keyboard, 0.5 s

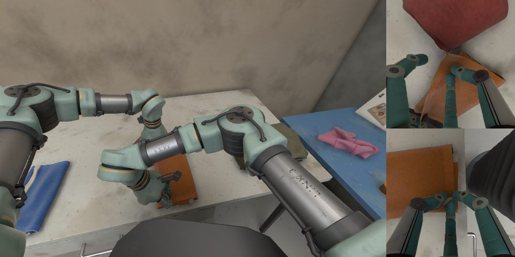R -88 531 243, 32 94 10, -34 22 -91, 3, tips 0 -14 148, 13 4 148, -2 1 139. L -151 528 438, -7 100 -2, 26 4 96, 32, tips 0 10 147, 45 -26 147, -9 -5 147. Base. Head 6 42. Camera 1351, 0 67 74, 100 0 0

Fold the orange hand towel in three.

R> x1 L> f5 w1 x1
